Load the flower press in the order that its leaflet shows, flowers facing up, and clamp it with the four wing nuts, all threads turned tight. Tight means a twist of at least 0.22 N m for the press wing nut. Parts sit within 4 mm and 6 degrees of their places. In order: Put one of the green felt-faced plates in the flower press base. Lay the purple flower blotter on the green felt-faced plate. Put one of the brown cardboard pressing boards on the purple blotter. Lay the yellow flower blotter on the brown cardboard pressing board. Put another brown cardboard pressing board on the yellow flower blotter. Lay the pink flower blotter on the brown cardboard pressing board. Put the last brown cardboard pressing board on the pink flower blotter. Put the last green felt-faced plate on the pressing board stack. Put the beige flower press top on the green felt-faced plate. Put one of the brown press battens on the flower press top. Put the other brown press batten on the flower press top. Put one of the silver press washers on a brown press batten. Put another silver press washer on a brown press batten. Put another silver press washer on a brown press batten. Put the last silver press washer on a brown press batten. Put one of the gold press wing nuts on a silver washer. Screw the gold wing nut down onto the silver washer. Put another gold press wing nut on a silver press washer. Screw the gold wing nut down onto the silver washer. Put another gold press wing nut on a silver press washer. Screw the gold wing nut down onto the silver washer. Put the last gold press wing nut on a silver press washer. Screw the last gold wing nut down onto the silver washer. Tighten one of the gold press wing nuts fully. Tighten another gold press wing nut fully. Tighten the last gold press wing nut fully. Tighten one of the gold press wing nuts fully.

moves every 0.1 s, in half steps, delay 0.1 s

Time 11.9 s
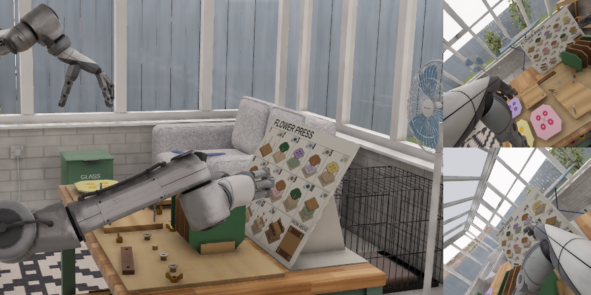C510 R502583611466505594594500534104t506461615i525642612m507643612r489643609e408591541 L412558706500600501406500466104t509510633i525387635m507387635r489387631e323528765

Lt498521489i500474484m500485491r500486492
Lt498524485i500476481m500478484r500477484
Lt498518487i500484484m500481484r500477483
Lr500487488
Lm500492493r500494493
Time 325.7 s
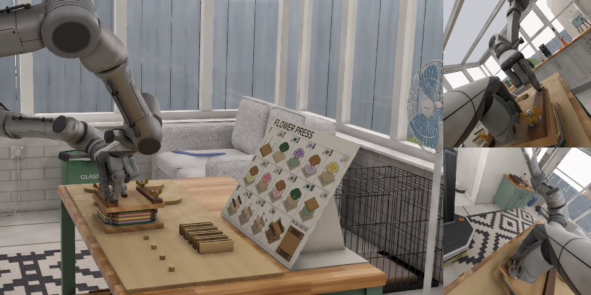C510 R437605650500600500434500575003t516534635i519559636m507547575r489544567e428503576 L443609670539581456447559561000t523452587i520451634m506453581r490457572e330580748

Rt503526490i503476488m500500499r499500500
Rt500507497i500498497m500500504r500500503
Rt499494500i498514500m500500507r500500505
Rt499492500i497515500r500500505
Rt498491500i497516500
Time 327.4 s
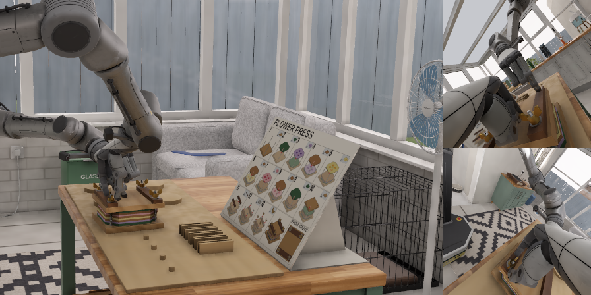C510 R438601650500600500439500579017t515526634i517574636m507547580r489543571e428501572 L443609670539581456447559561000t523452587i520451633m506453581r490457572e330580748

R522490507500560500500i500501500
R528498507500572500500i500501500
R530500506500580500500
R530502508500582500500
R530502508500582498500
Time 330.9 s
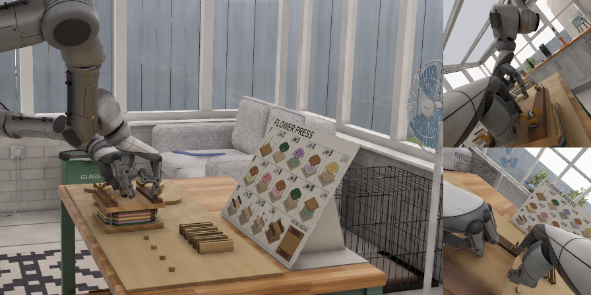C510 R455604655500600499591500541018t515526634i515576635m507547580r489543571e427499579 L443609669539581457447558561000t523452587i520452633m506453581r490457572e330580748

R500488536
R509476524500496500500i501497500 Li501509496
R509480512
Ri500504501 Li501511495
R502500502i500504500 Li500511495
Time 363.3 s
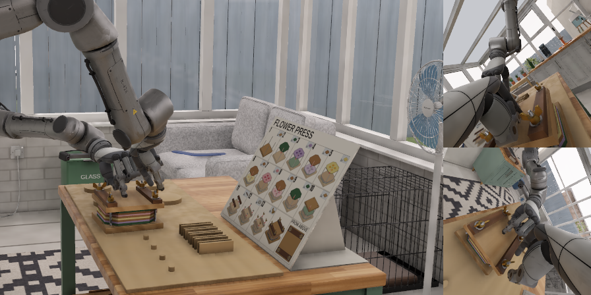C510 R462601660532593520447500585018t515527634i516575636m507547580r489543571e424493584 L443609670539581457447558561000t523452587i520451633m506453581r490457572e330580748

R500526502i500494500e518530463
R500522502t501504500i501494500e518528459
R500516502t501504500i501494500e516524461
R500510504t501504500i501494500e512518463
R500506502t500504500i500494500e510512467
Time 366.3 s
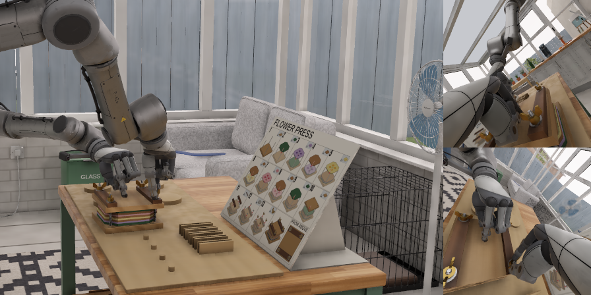C510 R463605660500600500526500597002t516535634i520559636m507548567r489547560e427499579 L443609670539581456447558561000t523452587i520452633m506453581r490457572e330580748

Rt505538483
Rt505539483i504468483
Rt504530489i502475488
Rt501510497i500491497
Rt500499500i500500499
Ri499500500
Rt500499500i499500500
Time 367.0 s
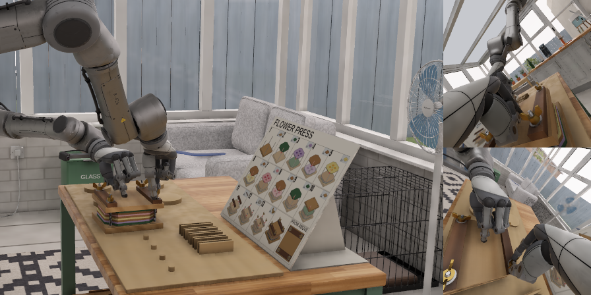C510 R463605660500600500527500596005t516534635i520560636m507548567r489547560e427500578 L443609670539581456447559561000t523452587i520451633m506453581r490457572e330580748

Ri499501500
Rt499497499i499503499
Rt499495499i498509499m500499504r500499503
Rt499492499i498514499m500499506r500497506
Rt499490499i497519499m500500507r500497507
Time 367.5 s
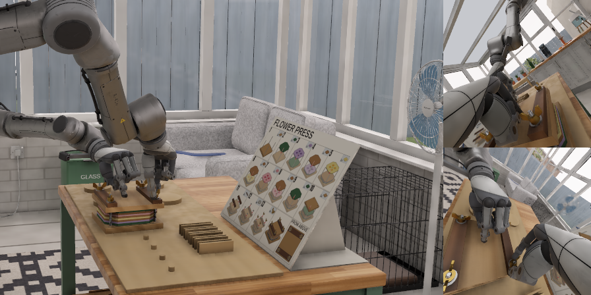C510 R463605660500600500528500596012t515528634i519565635m507548570r489546562e428501577 L443609670539581457447558561000t523452587i520451633m506453581r490457572e330580748

Rt498489499i495519499m500500507r500498507
Rt499495500i497509500m499500506
Rt500500501i499500501r500500503
Ri501496501m500500502
hold
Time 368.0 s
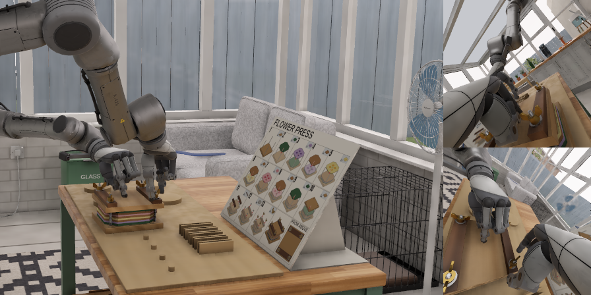C510 R463605660500600500529500596029t513519634i515583635m506547579r489543571e428501577 L443609670539581456447558561000t523452587i520451633m506453581r490457572e330580748

Rt500501500m500500501
Rt500501500
hold
R498502502 L498524504
R498486502 L498506504
R494470500504496500500 L498484506502500504500
R479466489518486497500 L497462512502494506500
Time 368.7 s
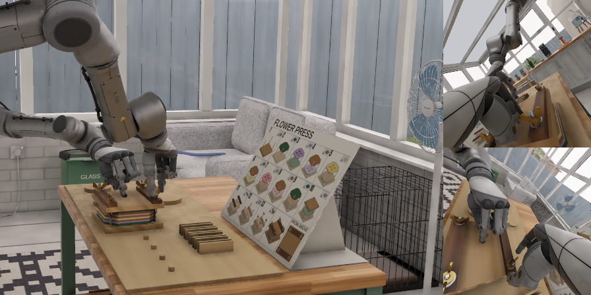C510 R463602660500600501528499596027t514521634i516581635m507547580r489543571e427498577 L443608670538582457446557562000t523452587i521459630m506453581r490457572e330579749

R469470476534478494500 L495450518504488510500i499498501
R466478466544474494500 L493462526509478518500i498492504
R464486470548470494500 L494478540513466525500i498491504
R461492480550470497500 L495488552513460527500i499493503
R461496488548470500500 L493492554513460527500
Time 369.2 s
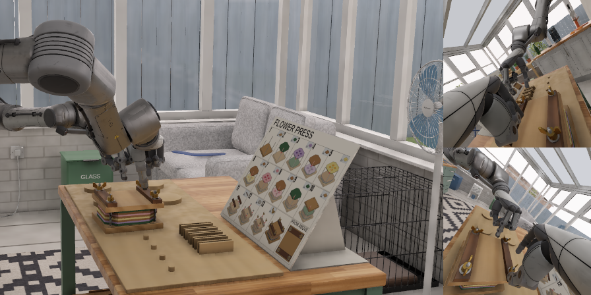C510 R456594655501592538504462592027t514521634i516581635m507547580r489543571e430520542 L442598679530592473423540550000t522452587i519450634m506453581r490457572e328577751

R466500494538476500500 L493492554513460529500
R476502495526482501500 L495492552515460529500
R484504499516490501500 L495492550515460529500
R492506500 L494492548515462529500
L494494542513466527500
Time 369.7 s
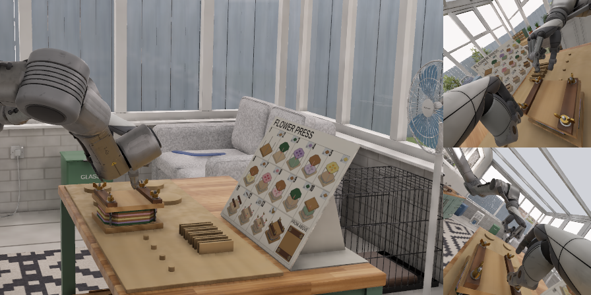C510 R450594654495582557491443582027t514521634i516581635m507547580r489543571e429528536 L440596693511599494403512521000t523452587i519449634m506453581r490457572e334573751

L496496536511472523500
L497500522509484514500
hold
hold
L496502502
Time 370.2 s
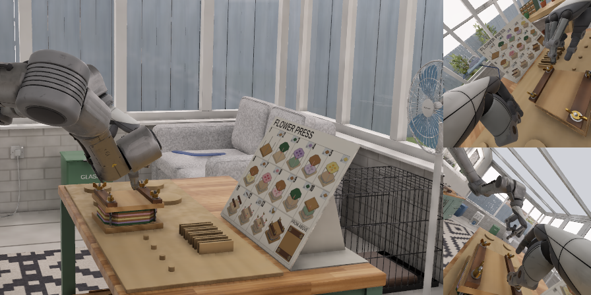C510 R450594654494582557491443582027t514521634i516581635m507547580r489543571e429528537 L439595698501600500400501508000t523452587i519449634m506453581r490457572e338570750

hold
R496500504 L496504504
R494500506
hold
L498504502
hold
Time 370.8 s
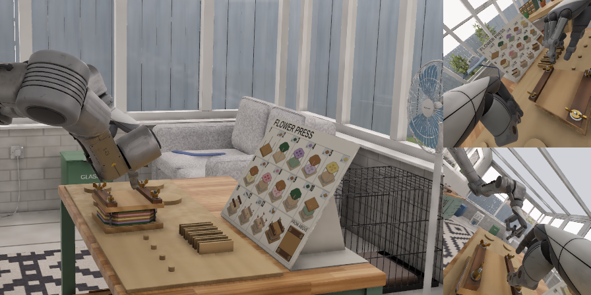C510 R450593654494582557491443582027t514521634i516581635m507547580r489543571e429528537 L439595698501600501400500509000t523452587i519449634m506453581r490457572e338570750

hold
Lt500500502i499497501
Lt499501516i498482504
Lt493517540i497462504
Lt488546544i498451500
Lt489552528i500457496
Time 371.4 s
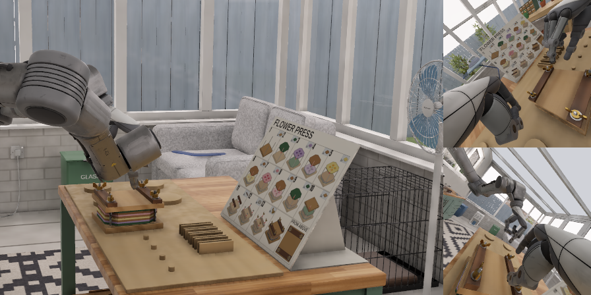C510 R450593654494582557492443582027t514521634i516581635m507547580r489543571e429528537 L439595698501600501400500509019t516469627i516415639m506453581r490457572e338570750

Lt493538507i500473495
Lt497518498
Li500494498
hold
Rt500503500i500503500m500500501
Rt503517500i500518500m499502518r500499507 Lt500501500
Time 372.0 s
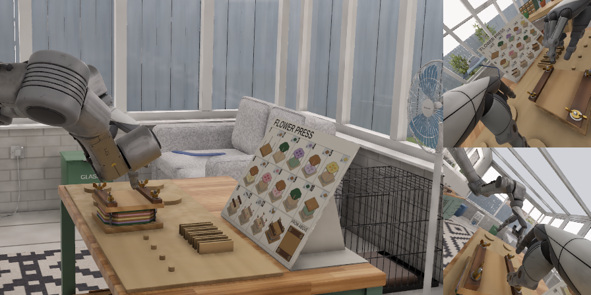C510 R450593654494582557492443582027t514521634i516581635m507547580r489543571e429528537 L439595698501600501400500509071t509509633i516391635m506453581r490457572e338570750

Rt508546493i504545491m498529548r498509536
Rt513567478i506562476m497585548r495553558
Rt513562470i509546477m499607515r492600534
Rt509540473i509524483m500587480r493598499
Rt504517485i506508492r498557479
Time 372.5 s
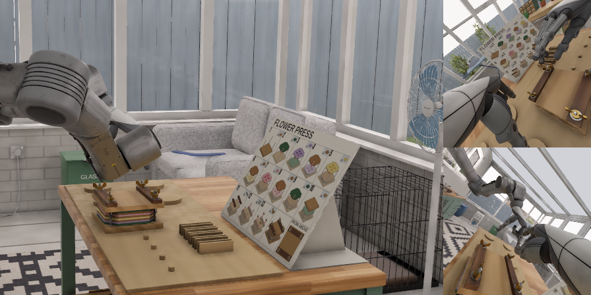C510 R450593654494582557491443582035t527593613i524646614m504643629r482618629e429528537 L439595698501600501400500509072t509510633i516391635m506453581r490457572e338570750

Rt501505495i502500501m501510490r500517487
Rt499494501i495480517m500477516r501497502
Rt497479499i490444529m499422521r503447519
Rt494459490i492416522m501392484r506403497
Rt494455484i497430508m503415451r507408460
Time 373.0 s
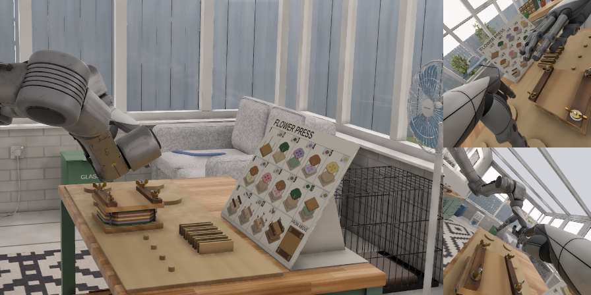C510 R450593654494582557492443582005t528590605i519613634m504608636r483617628e429528537 L439595698501600501400500509072t509510633i516391635m506453581r490457572e338570750

Rt497471483i501455498m503463451r505449447
Rt499489487
Rt500496495i500493498m500499493
Rt500497497i500496499r500500494
R491506514r500501495 L498502502498498500500t501495501i500501500
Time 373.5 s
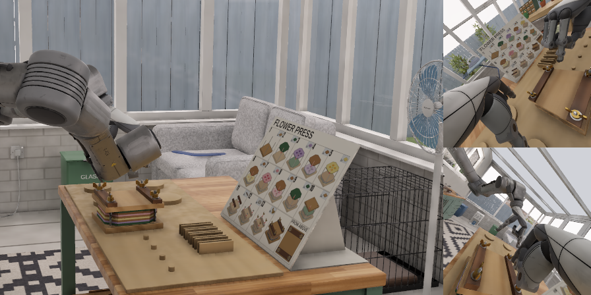C510 R450593654494582557492443582000t523550588i518554635m507547581r489543576e429528537 L439595698501600501400500509072t509510633i516391635m506453581r490457572e338570750

R482514539 L500504498498494500500t502491501i500505500
R477528551t500499500 L502506498500494500500t502489501i500507500
R478546547 L502506498500494500500t502490500i500505499
R484556531500500500500 L502504496500494500500t502490500
R489556515 L502504494500492500500t502491500i500505499
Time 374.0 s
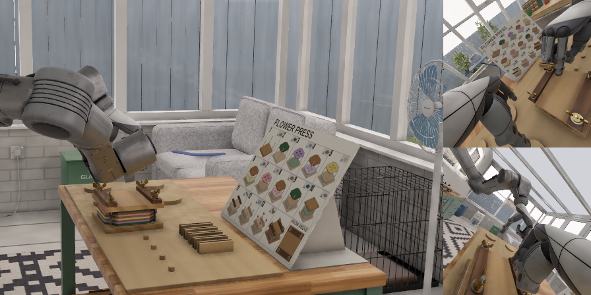C510 R446601664494582557491443582000t523548587i519552635m507547581r489544572e430539544 L440596697500600500400500504053t511497634i517401636m506453581r490457572e340571749

R494544504 L502504494500492500500t502490500i500507500
R496532500 L504504496500494500500t502490500i500510500
R496524502 L504506498500494500500t502491500i500510500
R496522502 L502506498500494500500t502491500i500510500
R496522502 L502506496500492500500t501492500i499510500
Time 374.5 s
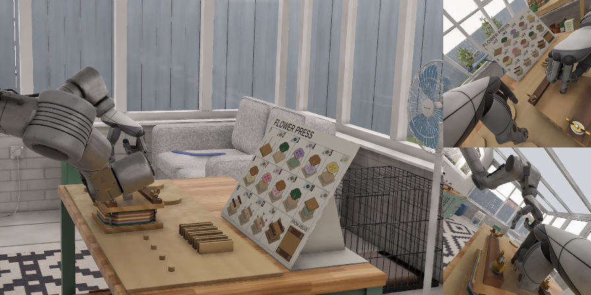C510 R446609665494582557491442581000t522548587i518552635m507547581r489544572e429545545 L441597695500600500400500497032t513482634i517414636m506453581r490457572e342572746

L504506496500492500500t501493500
L504508498498494500500t500499500i500506500
Ri501496499 L504508500498494500500t500498500i500505500
L504506498500494500500i501506499m500500499r500500499
Ri501495498 L504504498500494500500t501492499i501510498m500500497r500500497
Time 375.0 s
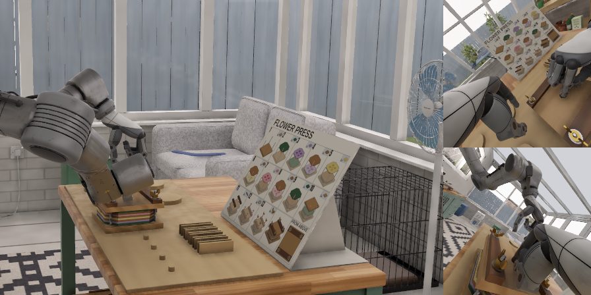C510 R446610664494581558491442581000t522548587i518554635m507547581r489544572e429545545 L442598693500600500400500491021t514475634i516424636m506453580r490457572e344574744

L504506498500492500500t500499500i499500500m501500500r499500500
Ri501494498 L504506498500492500500i499497500m500500501r500500501
Ri501495498 L504506498500494500500
Ri501494498 L504506498500494500500i500499500
L504506498500494500500
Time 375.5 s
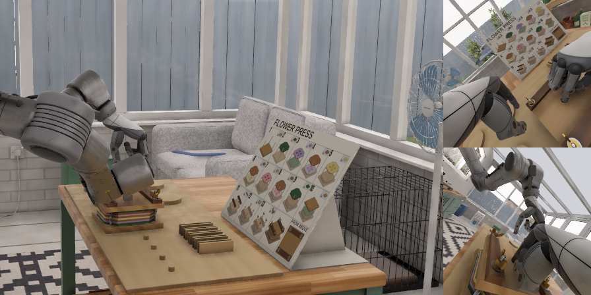C510 R446609664494581558491442581000t522548587i518555635m507547581r489544572e429546545 L444598692500600500401500484018t515473634i516425635m507453580r489457572e346575742

Ri501493498 L502506498500494500500
L502506498498494500500
Ri501493497 L502506498498494500500
Ri501491497 L504508498500494500500
L506510496500492500500
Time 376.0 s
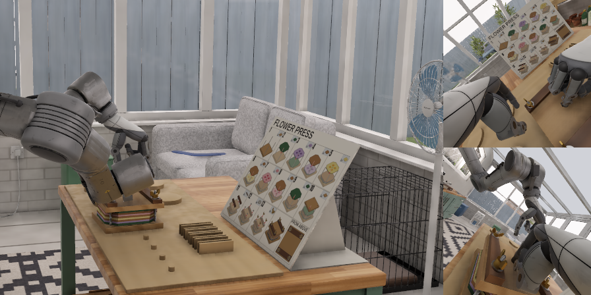C510 R446609665494581558491442581000t522548587i518554635m507547581r489544572e429546545 L445599690500600500402500479018t515473634i516425635m506453580r490457572e348576740

Ri501493498 L504516496500492500500
Ri501491497 L502526498
L508526498500498500500
L516516495
Ri501491497 L519506489
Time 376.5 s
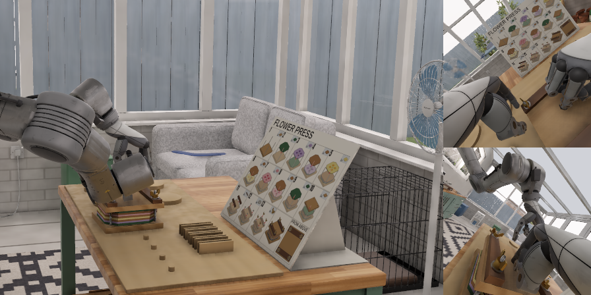C510 R446609665494581558491442581000t522548587i518553635m507547581r489544572e429546545 L447604689500600500403500474018t515474634i516425635m506453580r490457572e350578736

L517504481
L509502476
L501502472500500498500
L493502470
L483502473
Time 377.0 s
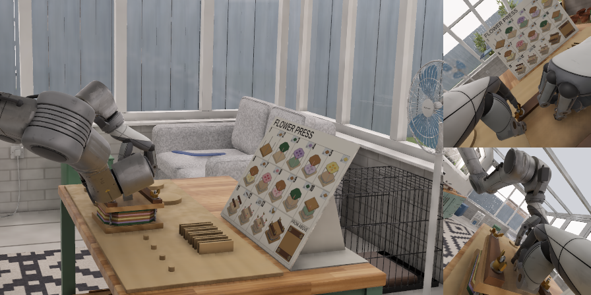C510 R446609665494581558491442581000t522548587i519552634m507547581r489544572e429545545 L449604683500600500404500474019t515474634i516423636m506453580r490457572e354579732

Ri501493497 L477502483e525498477
L474504493i501504500e519498483
Ri501492497 L478496503498494500500i500506499e523498481
L490482506496484500500i500507499
L501480510492466496500i500507499
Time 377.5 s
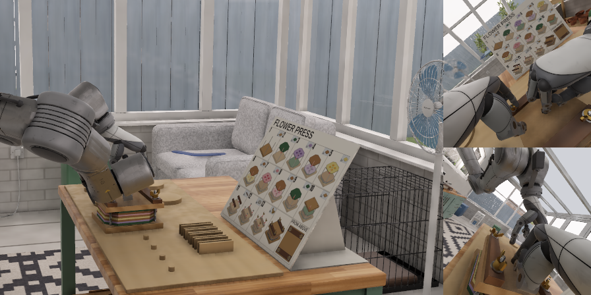C510 R446609665494581558491442581000t522547587i519551634m507547581r489544572e429546545 L444603680501600500404501471020t515474634i516422636m506453580r490457572e353580733

Ri501493497 L507488512488444493500i500506499
L509496514486430491500i500503499
L509502514485424489500i500499500e550520419
L507504512487426487500i499497501e550516417
L506504510491432486500e548512417
